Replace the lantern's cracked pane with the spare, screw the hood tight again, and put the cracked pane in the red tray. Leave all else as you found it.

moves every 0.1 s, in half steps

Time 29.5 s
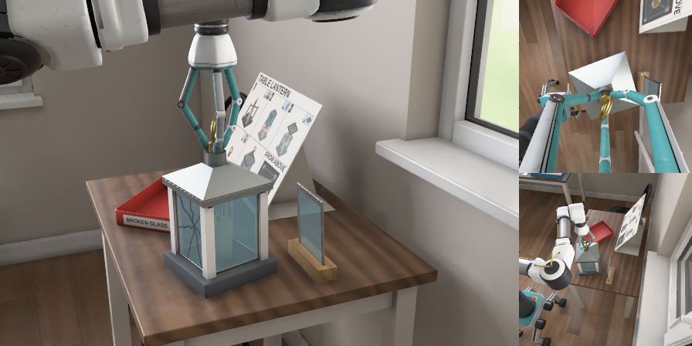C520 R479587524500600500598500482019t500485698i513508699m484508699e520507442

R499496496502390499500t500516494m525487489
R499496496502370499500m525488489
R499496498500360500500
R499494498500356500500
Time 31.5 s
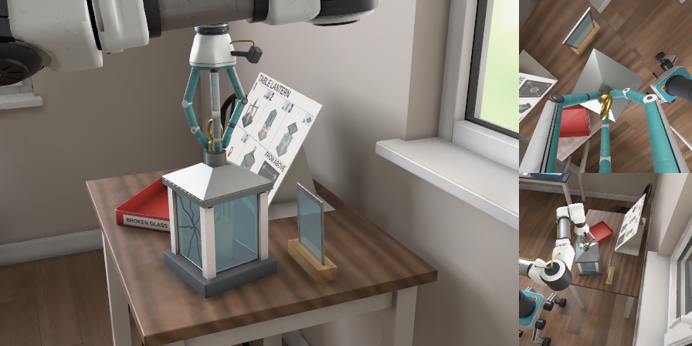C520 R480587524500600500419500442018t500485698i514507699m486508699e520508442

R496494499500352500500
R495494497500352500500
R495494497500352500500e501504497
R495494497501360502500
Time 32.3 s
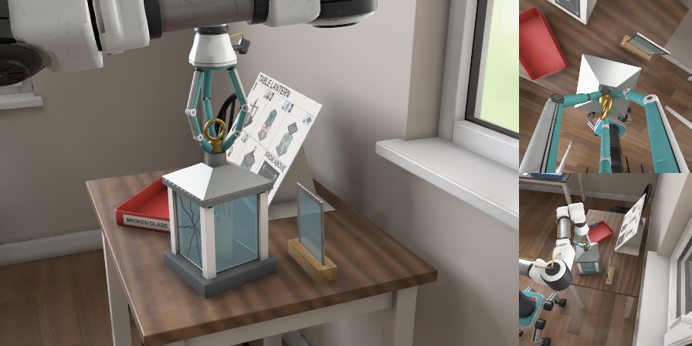C520 R480586524500600500533500406018t500485698i514508699m485508699e520509442

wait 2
Rt500508498i488494496m513493496
R497496497500504500500t500501500i500500501m500500501
R497496497500514500500t500499500i501500500m499500500
R497496497500528500500t500499499i501500499m499501499
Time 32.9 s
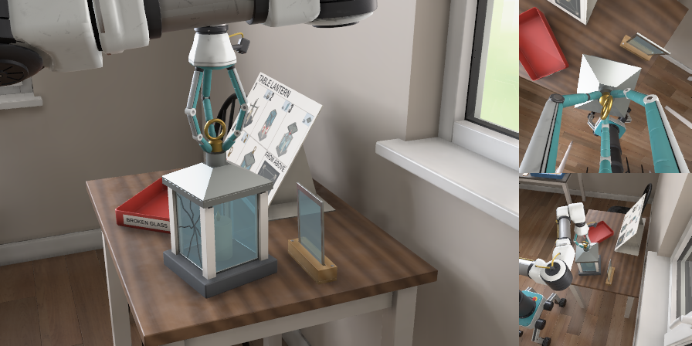C520 R479586524500600500532500405022t500484699i516509700m484509700e520509442

R497496497500558500500t500498499i501501499m499501499
R497496497500588500500t500497500m498501500
R499496496500616500500t500495501i503503500m496502500
R499498496502632499500t500495501i503504500
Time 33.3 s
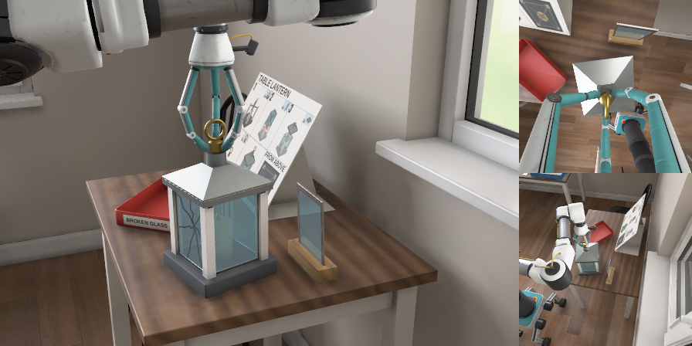C520 R479586524500600500490500401028t500480698i518510699m482510699e520509442

R499498496502642499500i503502500e501504497
R499498496500646500500t500498501
R497496499500646500500
R499498498500646500500
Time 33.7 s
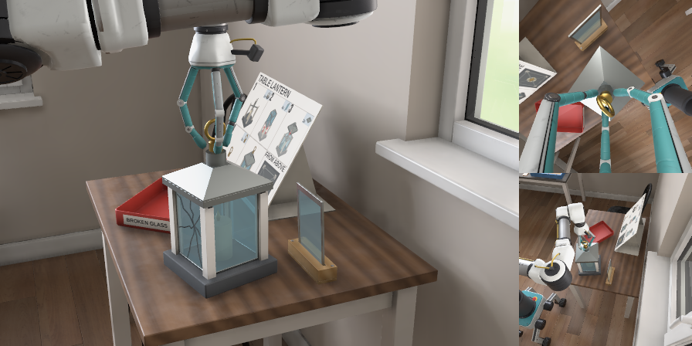C520 R479586524500600500421500439035t500476700i521512699m480512699e520509442

R497498499500646500500
R499496496500646500500
R499496496500646500500
R499496498500646500500
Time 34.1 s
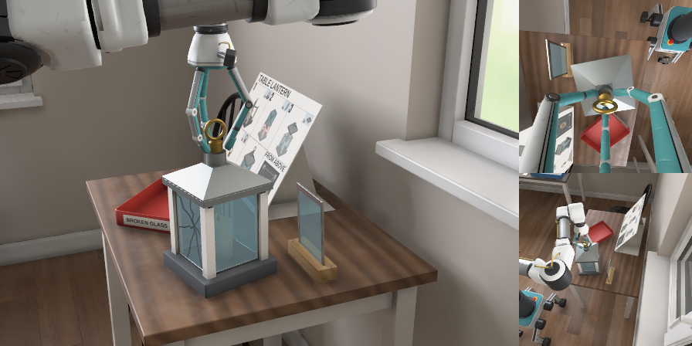C520 R479586524500600500400500507035t500476700i521512699m480512699e520508442

R497498499500646500500
R497498499500648500500m500500501
R497498497500648500500e500502500
R499496496500646500500
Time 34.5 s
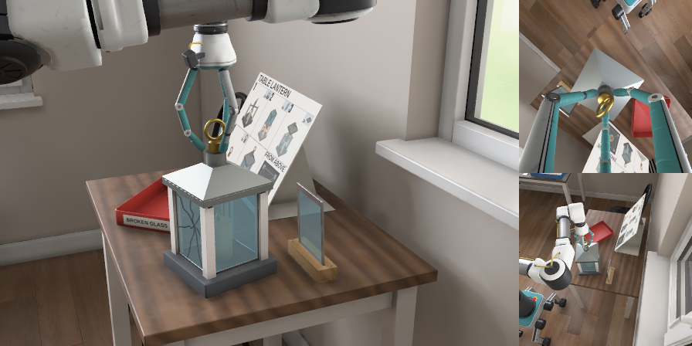C520 R479586524500600500447500585035t500476700i521512699m479512700e520508442

R499496496500646500500
R499496498500646500500
R497498499500646500500
R497498499500646500500
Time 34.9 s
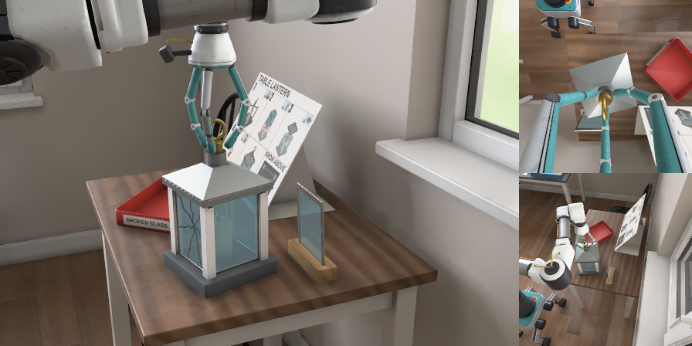C520 R479586524500600500527501596035t500476700i521512699m480512700e520508442

R497498497500646500500e501502497
R499496496502648499500
R499496496502648499500
R499496496500646500500
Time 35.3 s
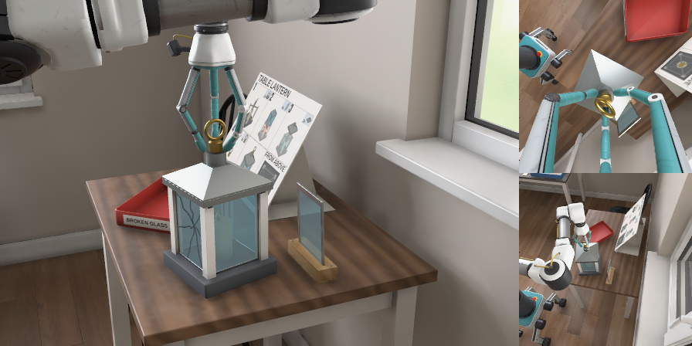C520 R479586524500600500590500545035t500476700i521512699m480512700e520508442

R497498497500646500500
R497498499500638500500
R497498499500600500500
R499496498500556500500
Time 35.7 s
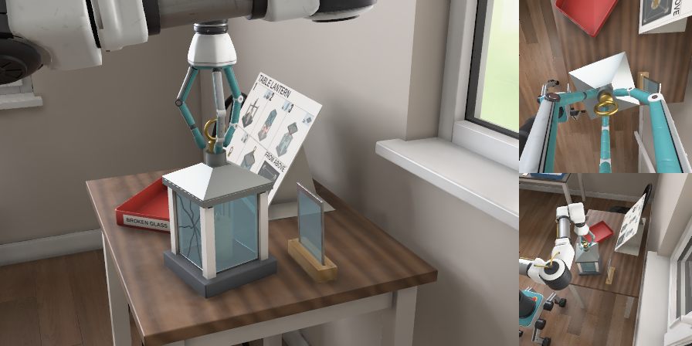C520 R479586524500600500595500470035t500476700i521512699m480512700e520507442

R499496496
hold
hold
hold
Rt500505500i496498500m505497500
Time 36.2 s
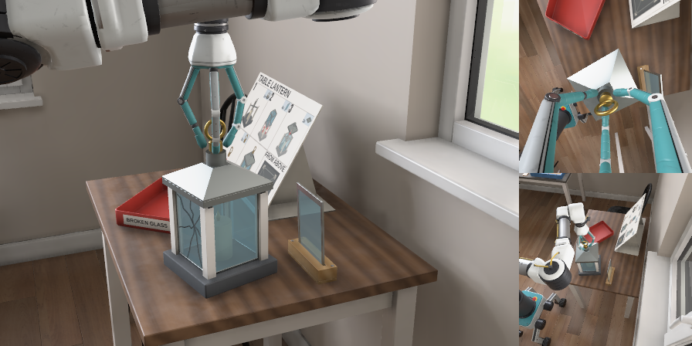C520 R479586524500600500592500461035t500476700i521512699m480512700e520507442

R499498498500498500500
Rt500505500i496498500m505497500
R499498498500494500500t500504500i496498500m503498500
R497498497500484500500t500501500i499499500m503499499
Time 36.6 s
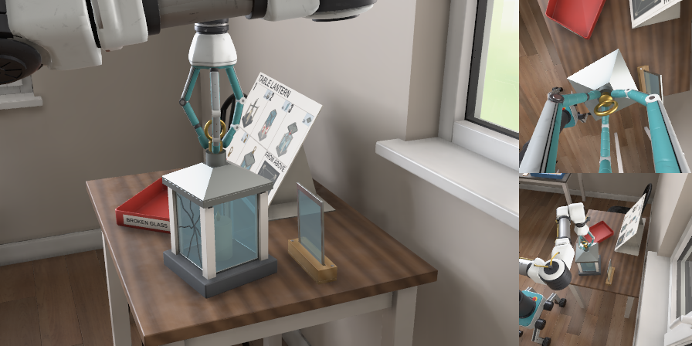C520 R479586524500600500593500462023t500483700i516509699m484509700e520507442

R497496497500470500500t500505498i493496498m509495497
R497496497500444500500t500510496i488493495m515492494e501510502
R497496499502418499500t500508497i490494496m513493495
R497496499502390499500t500509497i488492495m516493494
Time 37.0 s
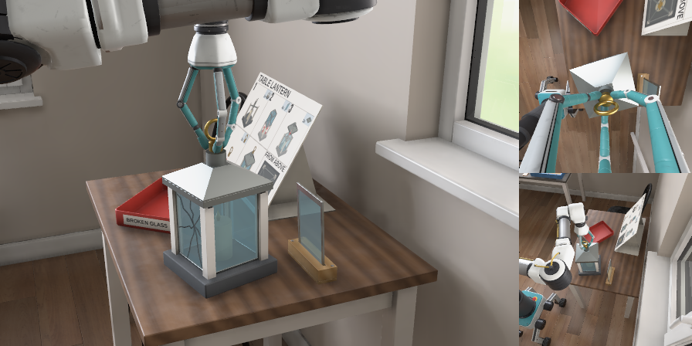C520 R479586524500600499599500488020t500485698i514510699m484506699e520508442

R499496498502370499500t500511496i487489494m519493493
R499496498500360500500t500512496i486488494m521493493
R498496501500354500500t500513495i484487492m523492491
R498496501500354500500t500515494i481486491m526491490
